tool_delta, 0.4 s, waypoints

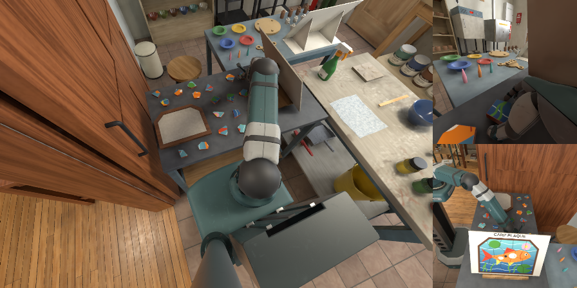R 175 804 889, -42 80 43, 72 0 69, 42, tips 15 7 124, 15 86 125, 6 43 74. Base. Camera 817, 0 90 43, 100 0 0

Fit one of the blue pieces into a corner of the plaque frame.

R500500499500500500493t499505500i500495500m500500500 B500500500
